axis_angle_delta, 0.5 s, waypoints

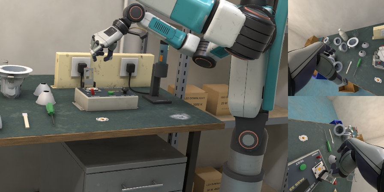R 585 -254 179, 32 -9 -94, 37 93 3, 21, tips 16 20 105, 16 76 105, 7 36 87, -9 31 78, -18 32 70. L 586 -63 445, 0 0 -100, -100 0 0, 93, tips 15 10 122, 21 -103 119, 4 -105 123, -13 -106 119, -28 -102 98. Camera -29 1277 517, 26 -93 -26, -95 -30 11

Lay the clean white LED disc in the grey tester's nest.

done
